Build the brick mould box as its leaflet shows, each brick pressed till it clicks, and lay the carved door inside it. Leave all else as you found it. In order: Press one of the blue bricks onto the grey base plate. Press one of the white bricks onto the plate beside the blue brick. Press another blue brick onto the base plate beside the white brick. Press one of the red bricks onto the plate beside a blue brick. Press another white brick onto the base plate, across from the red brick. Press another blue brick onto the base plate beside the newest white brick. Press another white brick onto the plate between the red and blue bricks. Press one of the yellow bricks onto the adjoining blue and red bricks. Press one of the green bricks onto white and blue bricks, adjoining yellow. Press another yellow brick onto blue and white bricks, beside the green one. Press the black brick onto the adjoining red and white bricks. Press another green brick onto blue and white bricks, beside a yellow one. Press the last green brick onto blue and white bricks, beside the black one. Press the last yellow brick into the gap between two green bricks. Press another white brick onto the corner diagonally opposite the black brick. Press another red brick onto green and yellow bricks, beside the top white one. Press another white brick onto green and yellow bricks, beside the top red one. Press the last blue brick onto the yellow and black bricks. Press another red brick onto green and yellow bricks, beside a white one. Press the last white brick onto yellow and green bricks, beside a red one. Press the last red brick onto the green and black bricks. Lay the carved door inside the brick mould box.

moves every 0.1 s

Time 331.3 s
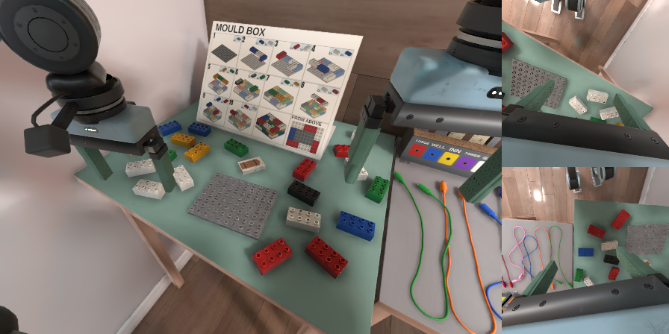C543 R545546289499600501403499524110e610507252 L454566310501600500403501523110e388494274 E513543

hold
B502497494
B507490481
B512482467
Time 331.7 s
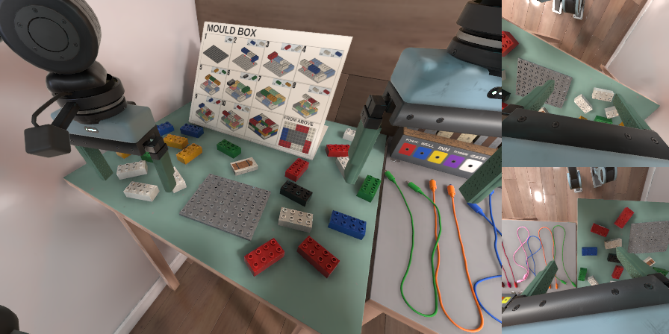C543 R545546289500600501403500524110e609507253 L454566310501600501403501523110e387494272 E513543

B515478460
B513481464
B508489479
hold
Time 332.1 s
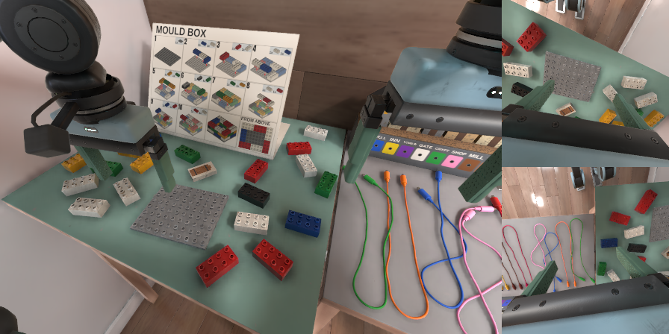C543 R545546289499600500403499524110e608507252 L453566310500600500403500523110e387494273 E513543

hold
hold
hold
hold
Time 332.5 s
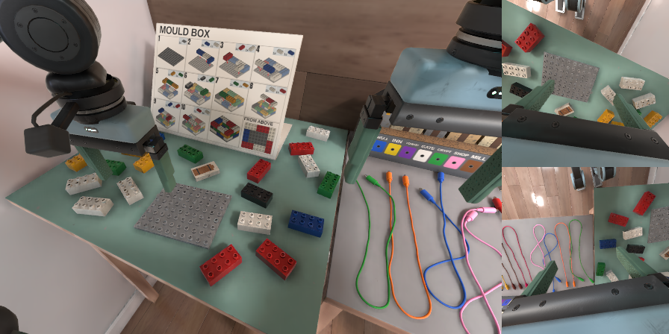C543 R545546289499600500403499524110e609507252 L454566310501600500403501523110e387494274 E513543

hold
hold
E503500
E521501
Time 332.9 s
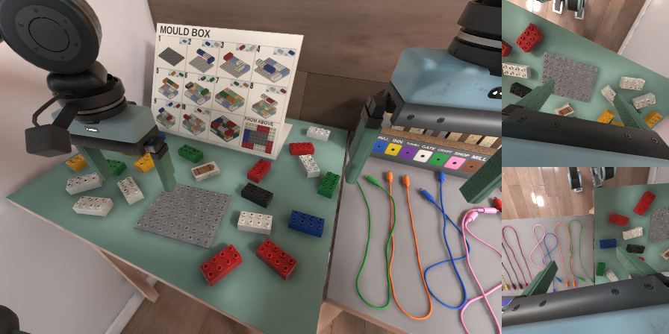C543 R545546288499600500403499524110e610507251 L454566311501600500403501524110e388494275 E513543

E549503
E574504
E580505
E563503
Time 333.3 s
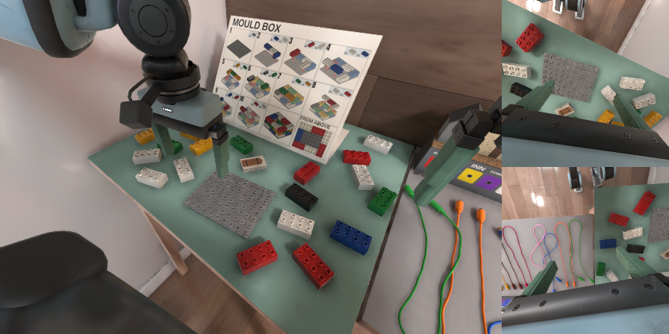C544 R560546273500600501414499551110e612507219 L479566320501600500414501550110e406494304 E530544

hold
hold
hold
hold
hold
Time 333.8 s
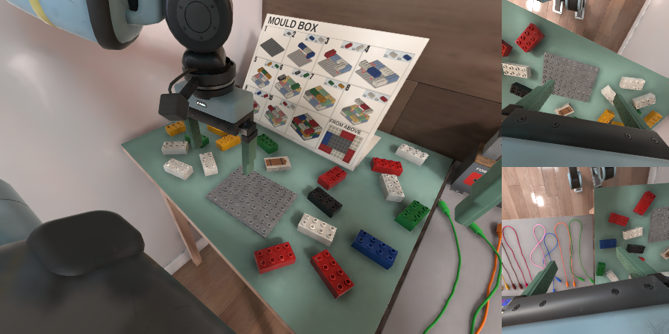C544 R564546268500600501419499558110e610507210 L487566322501600500418501558110e413494312 E535544

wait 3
L499499501
L497498503501499500500
L495497506501498499500
L492496508501498499500e492500496
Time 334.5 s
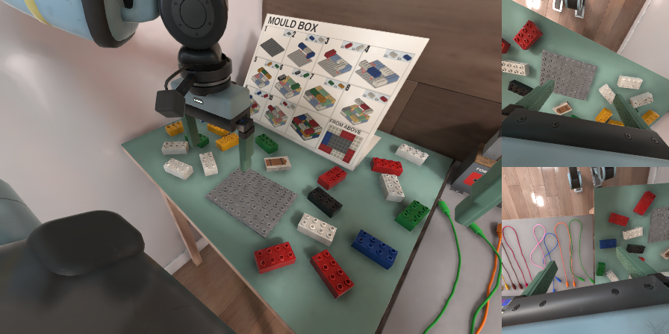C544 R564546268500600501419499558110e610507210 L486565323502600501417501556110e411494312 E535544

L490495510501497499500e491498494
L489494511502496499500e489499493
L487494512502496499500e487501493
L484493513502496499500e485502492
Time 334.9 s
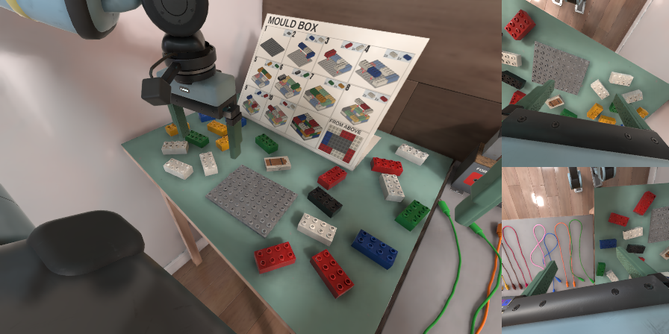C544 R564546268500600501419499558110e610507210 L480562328503600504414501551110e406494309 E535544

L481492515502495499500e483502491
L479492515502494498500e481503490
L478492515502494498500e480505490
L477493515502494498500e479507490
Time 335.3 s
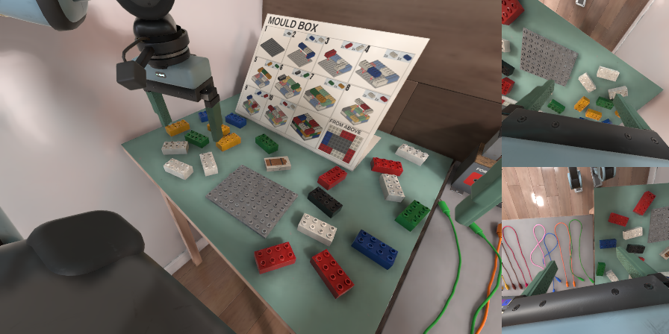C544 R564546268500600501419499558110e611507210 L471559335506600507410502544110e398495305 E535544

L475494515502494497500e479508489
L473494515501494497500e477510488
L473495514500494497500e478512489
L473498513500494496500e478515490
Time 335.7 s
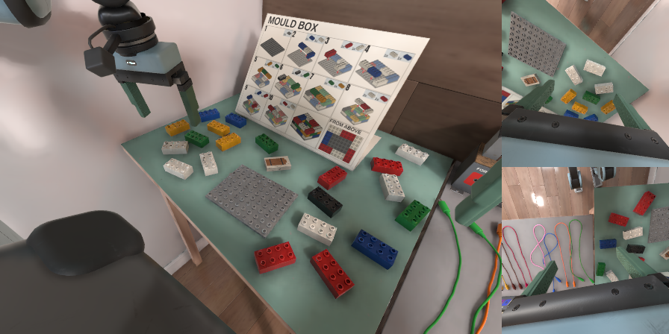C544 R564546268500600501419499558110e610507210 L460556341511599508407507536110e388500300 E535544

L473500511500495496500e478517490
L474502510500495496500e479519491
L476504509499496495500e481521492
L478506508498497495500e482523494
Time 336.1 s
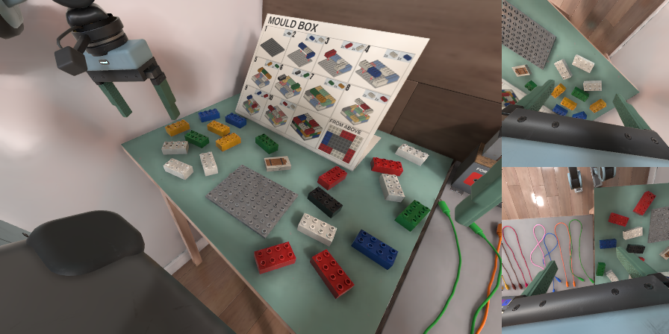C544 R564546268500600501419499558110e610507210 L449558346518598508406515530110e378509296 E535544

L480509507498497495500
L483511506497498495500
L487513505497500495500e489528500
L491514505497501495500e492529503
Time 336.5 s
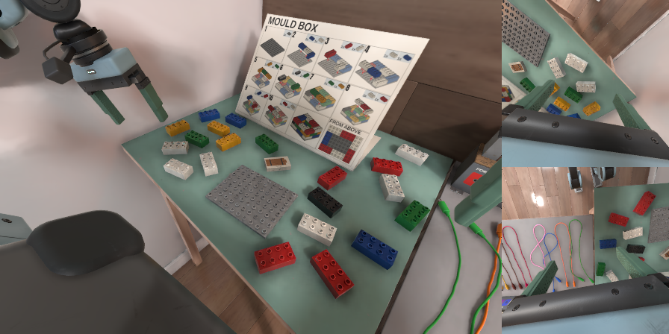C544 R564546268500600501419499558110e611507210 L443563348526597505407523527110e372520295 E535544

L495516504497502495500e495528505
L499516504497503496500e497526506
L503516503497504496500e501527510
L507516503497506497500e503527512
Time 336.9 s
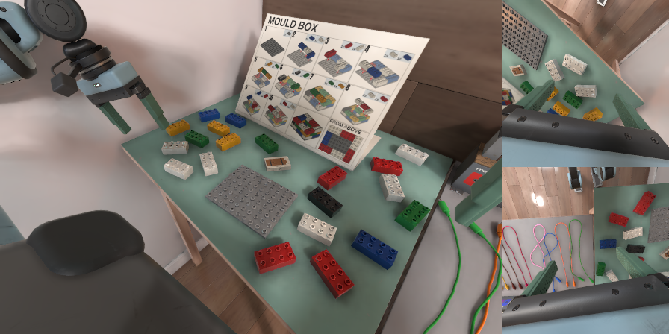C544 R564546268500600501419499558110e611507210 L443569350532595498410531531110e371532298 E535544

L511514503498507497500e506524514
L514513503498507498500e508521515
L517511503498508498500
L518510502499509499500
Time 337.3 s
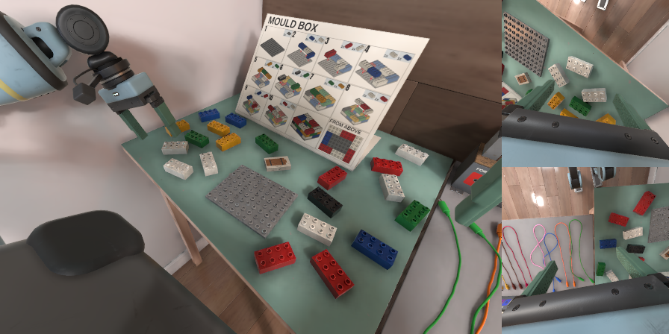C544 R564546268500600501419499558110e610507210 L449575351535593492415535540110e374542304 E535544

Re500500499 L520508502500510500500e515513518
L521506502500510501500e516508519
L523502503501512501500e519504521
L523501502501511502500e519502519
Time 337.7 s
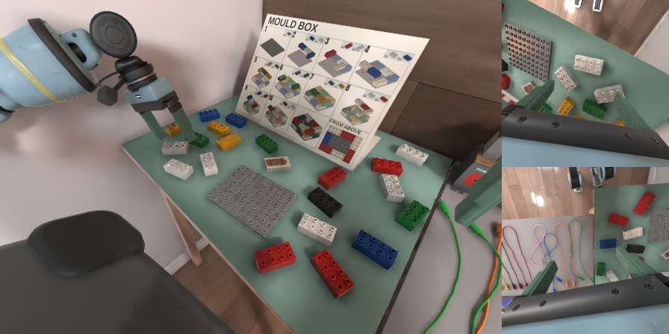C544 R564546268500600501419499558110e610506210 L458577352531594487422533554110e381546312 E535544

L521500501502511503500e518498517
L521498501503512503500e519497516
L520496501503512503500e520495516
L520495501503512503500e520492515
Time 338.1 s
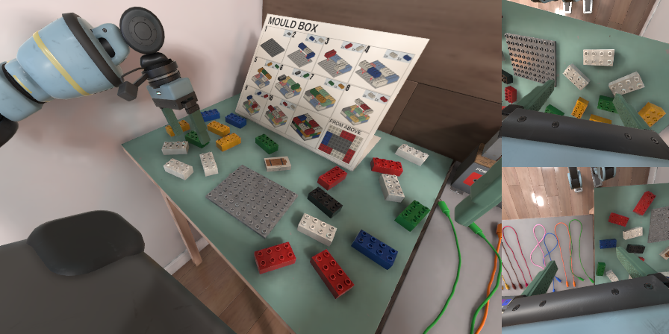C544 R564546268500600501419499558110e610506210 L467576353525596486432528568110e390545319 E535544

L518493501504511504500e519490513
L516492501504510504500e517488511
L514492501504510504500e516486510
Re500501500 L512492501504510505500e515485508
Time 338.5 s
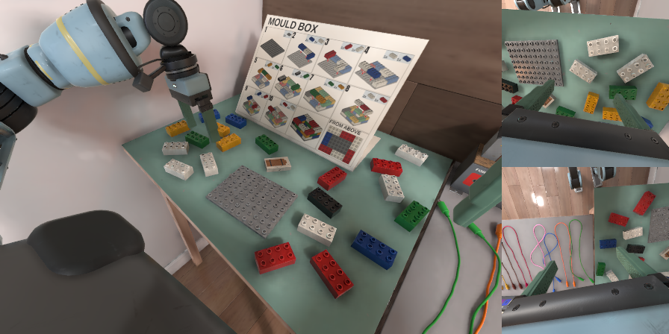C544 R564546268500600501419499558110e611507210 L474573353516598488442519579110e398540324 E535544

L510491501504509505500e514485506
L508490502504507505500e513486505
L507491502504506505500e512486504
L506492502504506504500e511486503
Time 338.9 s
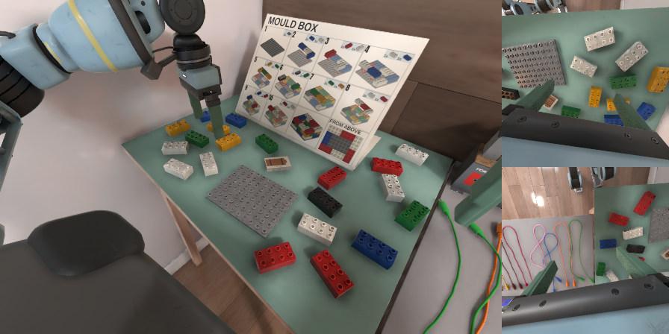C544 R564546268500600501419499558110e610507210 L477568354508599493450510586110e404533327 E535544

L505492502504505504500e509488502
L503492502504504504500e507489501
L503493502503504503500e507490501
L502494502502503503500e505490500
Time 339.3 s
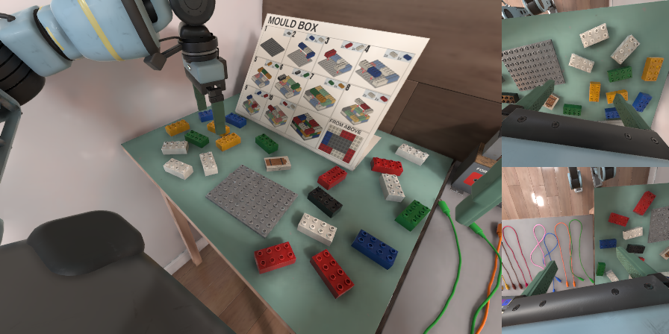C544 R564546268500600501419499558110e610506210 L479565354502600498455503589110e407528327 E535544

L501495501502502502500
L501496501502501501500
L501498501501501501500
hold
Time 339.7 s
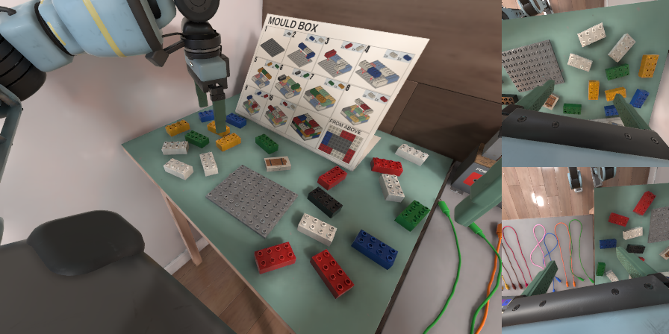C544 R564546268500600501419499558110e610507210 L479564355500600500457500590110e409526327 E535544

hold
hold
L499491503500500500460
L497483509500500500460
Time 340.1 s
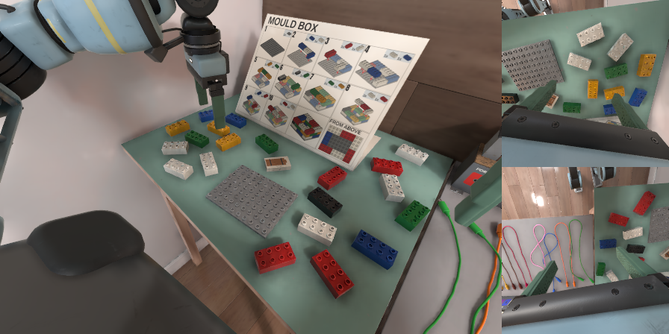C544 R564546268500600501419499558110e610507210 L479561356500600500457500590096e409526327 E535544

L494484521500500500460
L491490534500500500460e509495502
L489497543500500501470e513495503
L488502547e517497505
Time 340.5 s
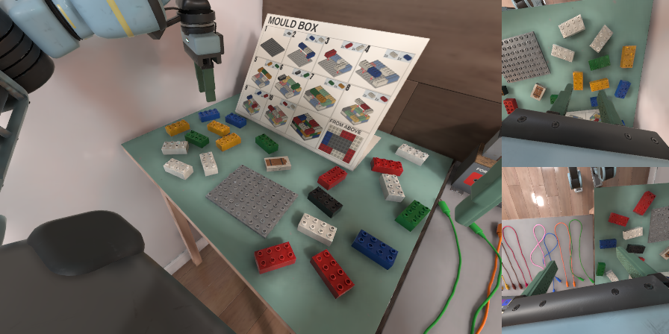C544 R564546268500600501419499558110e610506210 L475557371500600500457500590045e413523328 E535544

L487506549
L487510549
L487516547
L488522544
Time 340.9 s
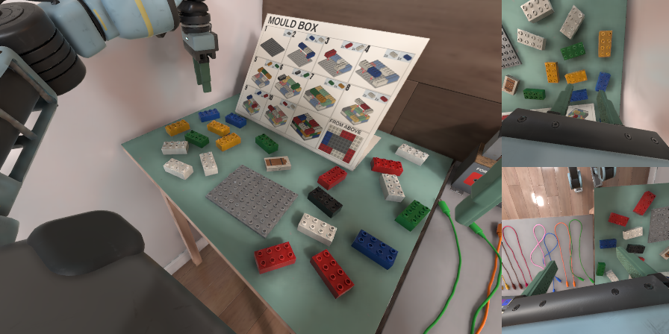C544 R564546268500600501419499558110e610506210 L470563392500600499457501590045e423525331 E535544

L490530538
L492535530
L494535521
L497532513
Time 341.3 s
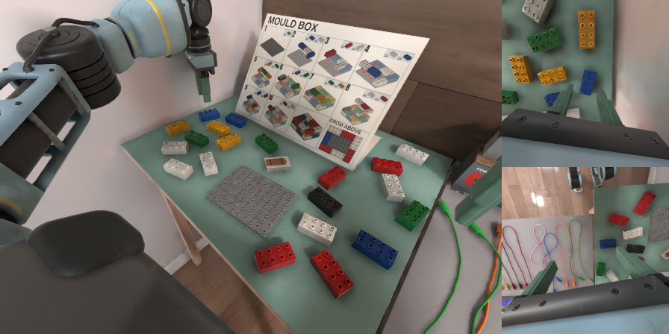C544 R564546268500600501419499558110e610506210 L467577403500600500457500590045e434531334 E535544

L499526506
L500520502
L500511501
hold
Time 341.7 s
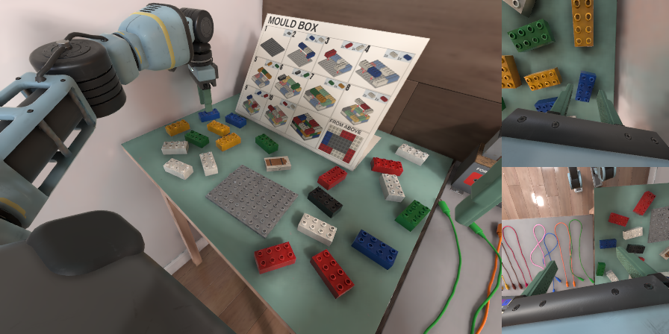C544 R564546268500600501419499558110e610506210 L467584404500600500457500590045e434535335 E535544

L500500500
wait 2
L501504501
L503509502e506500501
L503516501
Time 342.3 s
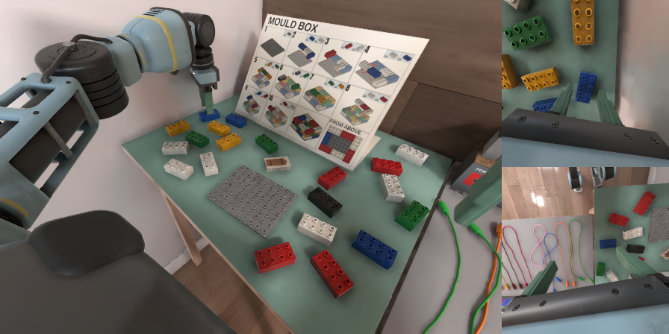C544 R564546268500600501419499558110e611507210 L468587405500600500457500590045e435536335 E535544

L501519500
L499517500
L499510500
L500504500
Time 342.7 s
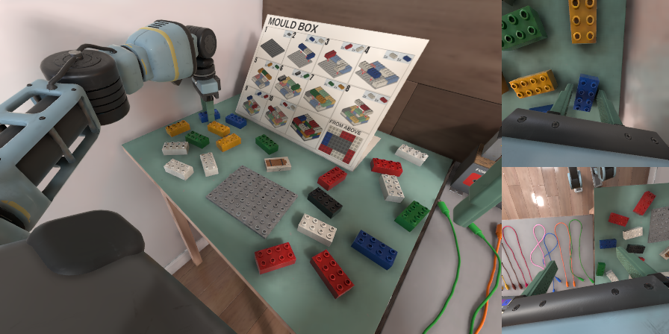C544 R564546268500600501419499558110e611507210 L467593405500600500457500590045e435539335 E535544

hold
hold
L500500500500500500460
L500500500500500500460
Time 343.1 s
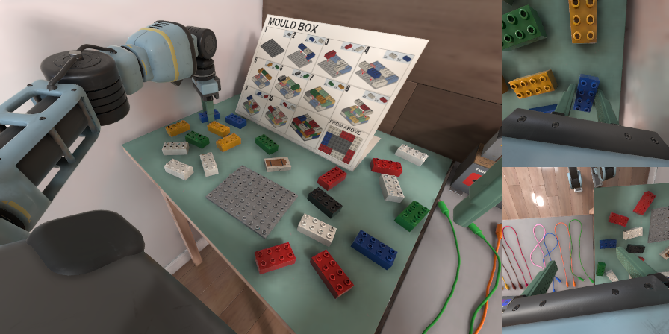C544 R564546268500600501419499558110e611507210 L468593405500600500457500590031e435539335 E535544

L500500500500500500463
hold
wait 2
L500486500
L501473499
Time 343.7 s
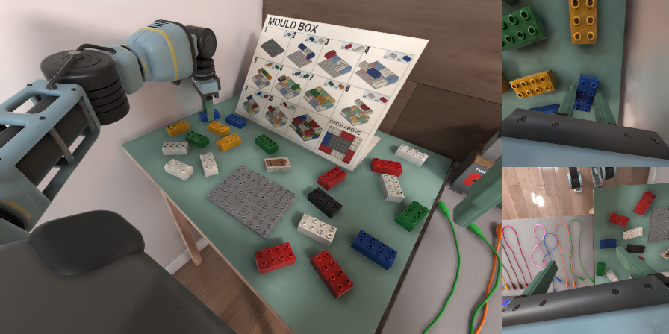C544 R564546268500600501419499558110e611507210 L467591405500600500457500590031e435538335 E535544

L505471494500498500500
L509477486500497500500
L515484475500496500500
L521490466499495500500e477491495
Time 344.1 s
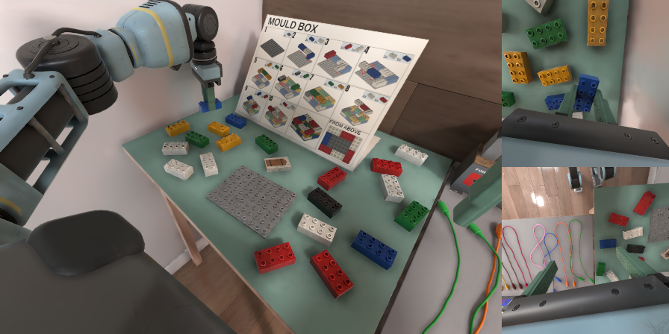C544 R564546268500600501419499558110e611507210 L471581399500600501453499588031e430533334 E535544

L525495459499494500500e480494496
L527498456499493500500e484494496
L527500455499494500500
L528500456500494499500
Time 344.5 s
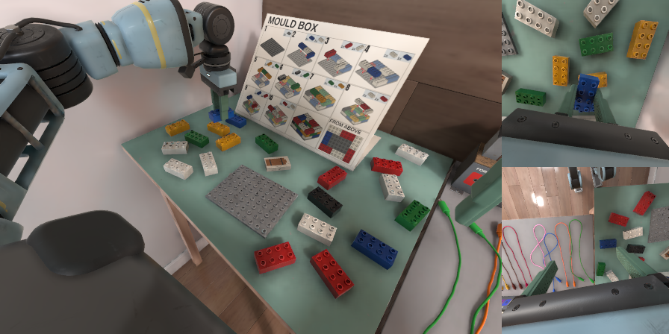C544 R564546268500600501419499558110e610507210 L482579380499600500445499584031e422530332 E535544

L528501456500494499500
L528500456499494499500
L528500456499494500500e506494500
L528500455499494500500
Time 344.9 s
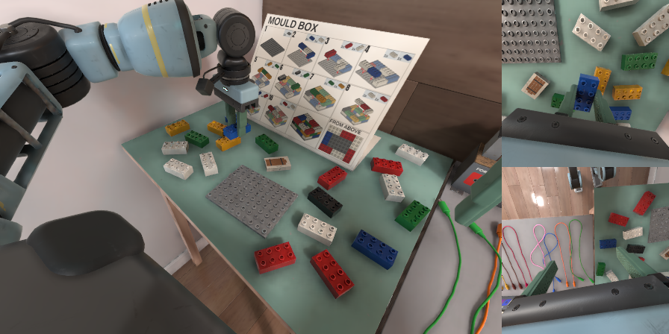C544 R564546268500600501419499558110e610507210 L494579361500600500438500578031e423529332 E535544

L527500456499494500500
L528500456500494500500
L528500456500494500500e517492501
L528500456500494499500
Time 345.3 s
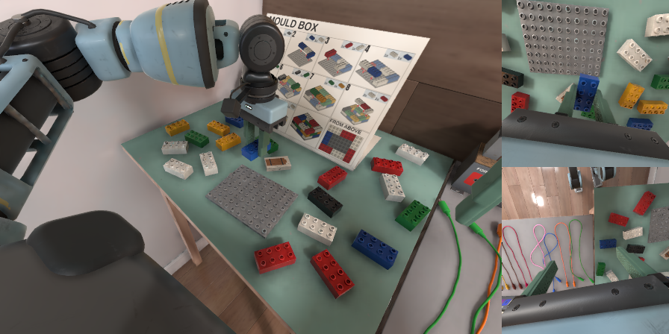C544 R564545268500600501419499558110e610506210 L506579342500600500431499573031e429527333 E535544

L527501457499494499500
L525504459499494500500
L521507465500494500500
L517511472500494500500e519499500
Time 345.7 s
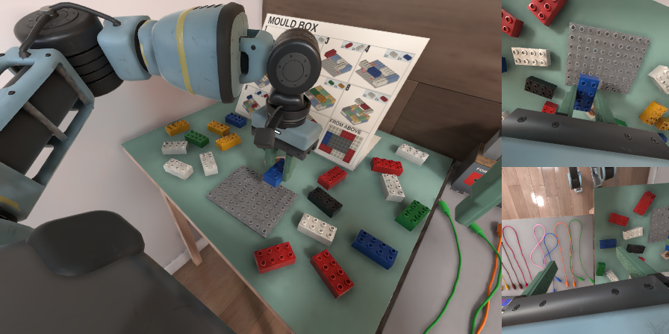C544 R564546268500600501419499558110e610506210 L516581324500600500425500566031e439525333 E535544

L511514482499495500500e513500500
L506514491500497500500
L502509497500498499500
L500504499
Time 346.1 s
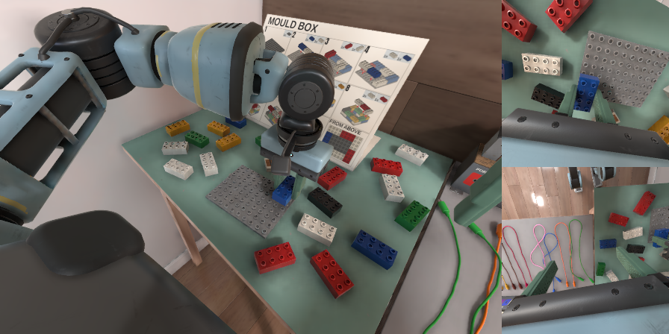C544 R564546268500600501419499558110e610507210 L519586319500600500421500562031e443526333 E535544

L500500500
hold
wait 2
L499504498500501500500
L499508497
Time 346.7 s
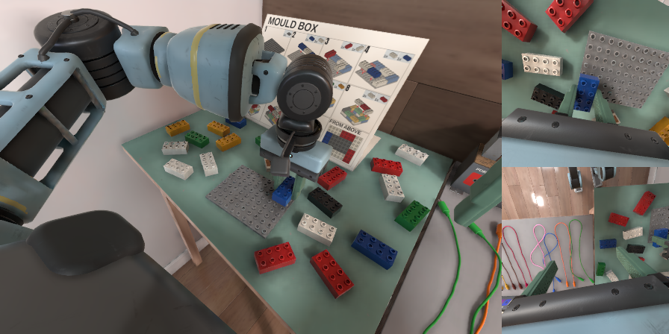C544 R564546268500600501419499558110e610507210 L519587318500600500421501562031e443527333 E535544

L499509498
L500507499
hold
L500501500
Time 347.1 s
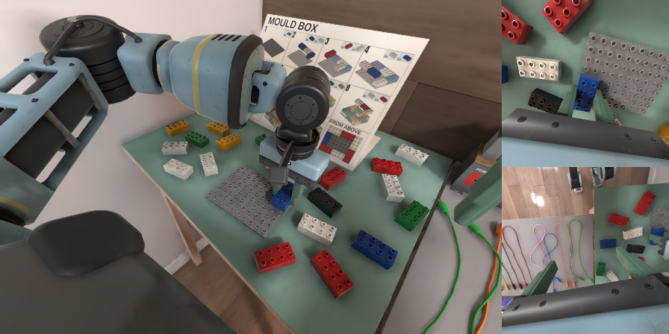C544 R564546268500600501419499558110e610507210 L519590318500600499422501562031e443528334 E535544

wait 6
L499501500
L499503500
L500506500
L500511500
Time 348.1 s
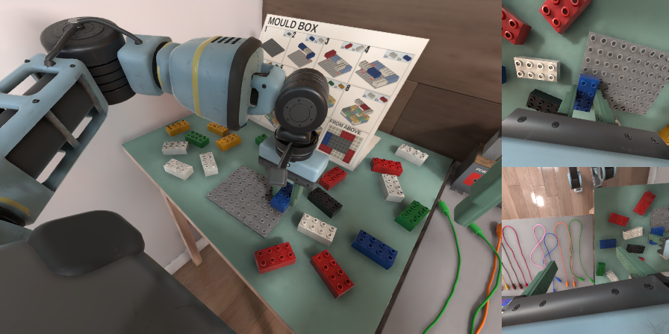C544 R564546268500600501419499558110e611507210 L519591318500600500422500562031e443529334 E535544

L500516500
L500516500
hold
hold
L500508500
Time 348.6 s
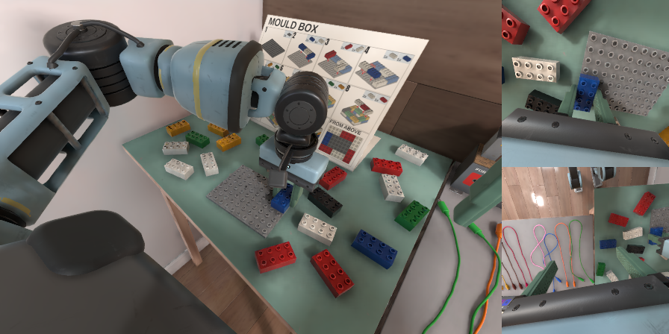C544 R564546268500600501419499558110e611507210 L519591318501600500422500562031e444530334 E535544

L500502500
L500501500
hold
hold
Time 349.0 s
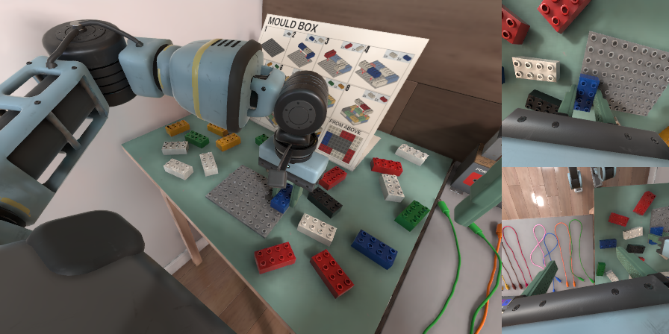C544 R564546268500600501419499558110e611507210 L519591318501600500422501562031e443529334 E535544

L500501500500500501514
hold
hold
hold
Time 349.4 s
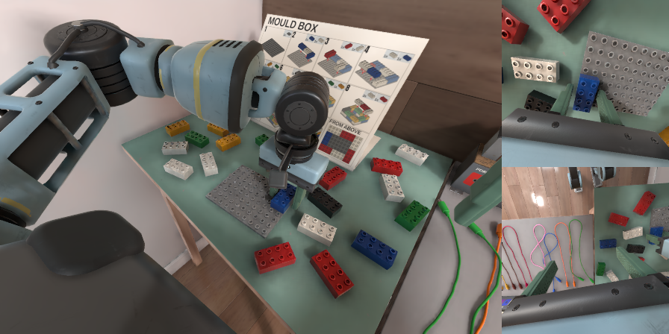C544 R564546268500600501419499558110e610507210 L519592318500600500422500562045e444529334 E535544

L500494500
L500484500
L497478502500498500500e496486497
L492478506500493500500
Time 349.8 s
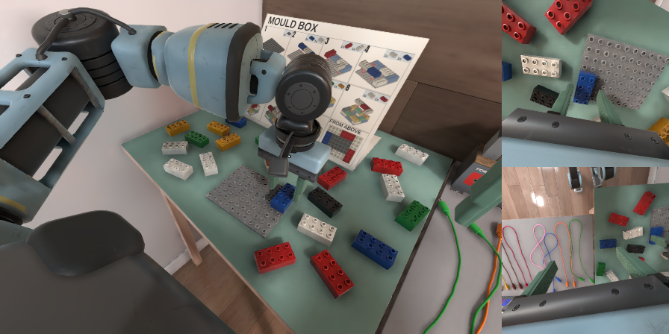C544 R564546268500600501419499558110e610506210 L518584319500600500420500560045e443526333 E535544

L482481512500487500500
L472487519500482500500
L464493524500479500500
L460497526500478500500
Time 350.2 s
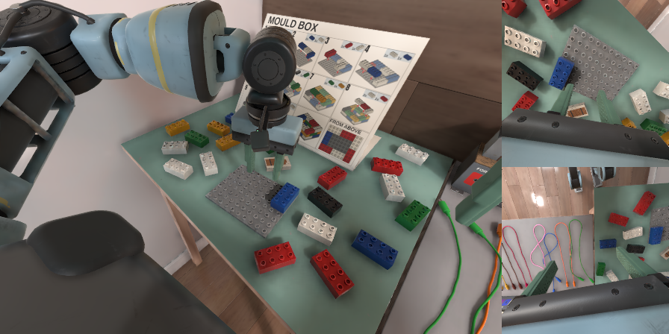C544 R564545268500600501419499558110e610506210 L505579327500600500407500536045e430525332 E535544

L458499527500477500500e458503493
L458500527500478501500
L459500527500478501500
L460503526500478500500
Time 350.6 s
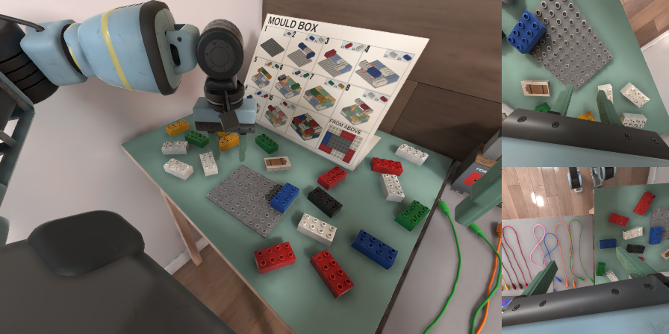C544 R564546268500600501419499558110e610507210 L487580339500600499400500503045e413527329 E535544

L465505523501478500500
L470509519501478501500
L479511514500480501500
L488513509500485500500e491503496
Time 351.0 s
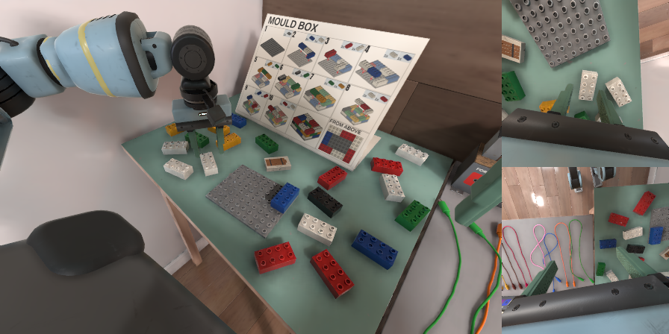C544 R564546268500600501419499558110e611507210 L476584347500600500404500472045e402532326 E535544

L494511504500491500500
L498505501
hold
hold
L500500500
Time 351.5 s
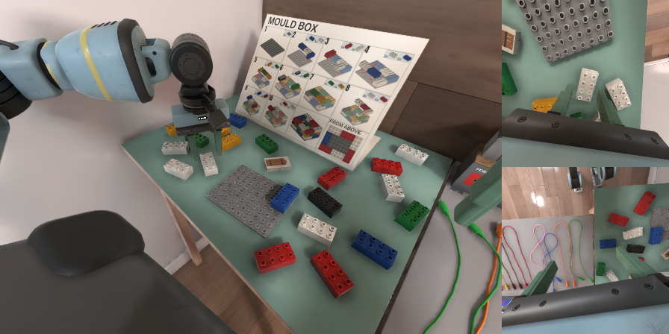C544 R564546268500600501419499558110e610507210 L475586347500600500405500467045e401532325 E535544

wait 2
L499504498
L499509496501499500500
L499512497
L500512499500500500500
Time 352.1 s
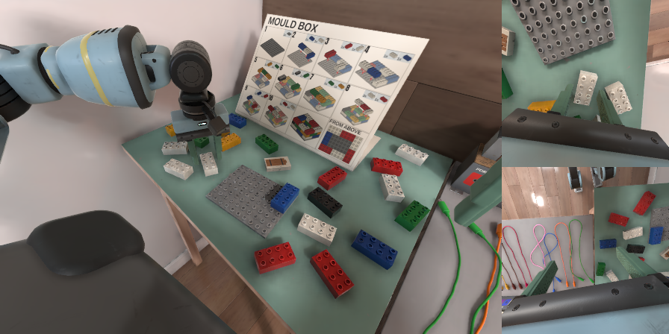C544 R564546268500600501419499558110e610507210 L475589346500600501406500467045e400533325 E535544

L500511500
L500509500
L500505500
L500502500
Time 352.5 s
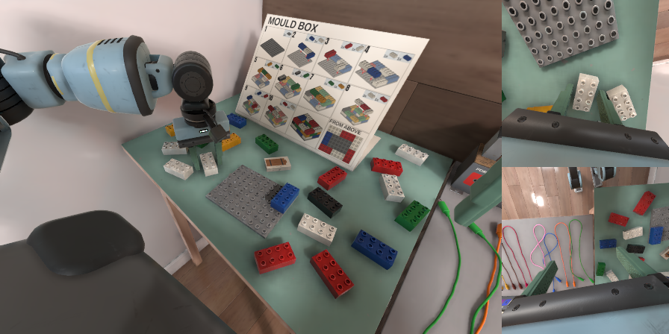C544 R564546268500600501419499558110e610507210 L475593346500600500406500467045e401535325 E535544

hold
hold
L500500500500500500460
L500500500500500500460
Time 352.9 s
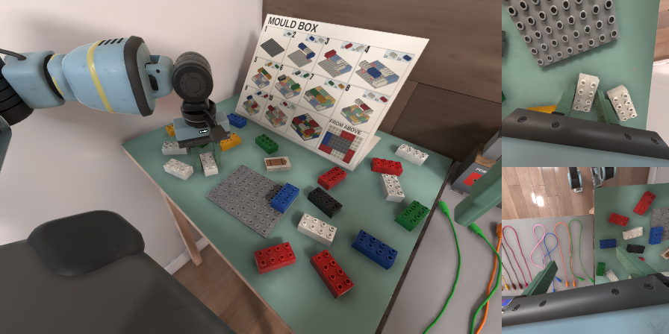C544 R564546268500600501419499558110e610507210 L475593346500600500406500467031e401535325 E535544

L500500500500500500463
hold
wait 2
L500486500
L501473499500499500500
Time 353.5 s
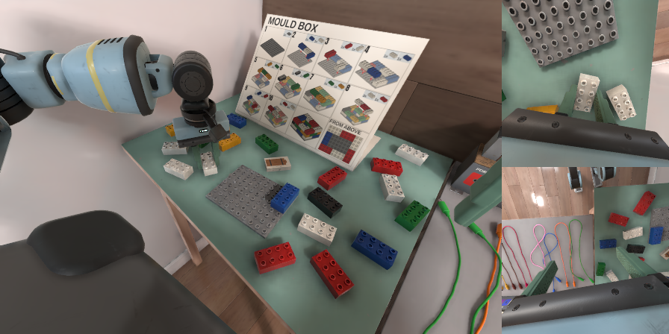C544 R564546268500600501419499558110e610507210 L475591346500600500406500467031e400534325 E535544

L507471497500496500500
L515477494500492500500
L527484489500487500500e524484508
L537490484500483500500
